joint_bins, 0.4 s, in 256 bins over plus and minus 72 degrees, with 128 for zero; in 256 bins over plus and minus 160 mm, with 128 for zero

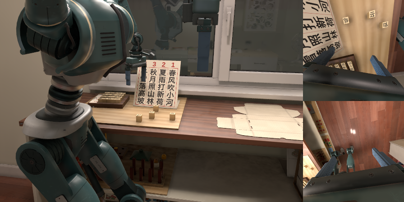R joints -26 134 39 109 -52 82 -139, 401 -262 391, 0 0 -100, 0 -100 0, 110. L joints 19 140 -87 132 -67 23 -49, 81 506 168, -1 0 -100, -44 -90 1, 110. Torso joints 382. Base. Camera 395 -862 478, -16 94 -28, 99 17 0

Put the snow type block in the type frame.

done
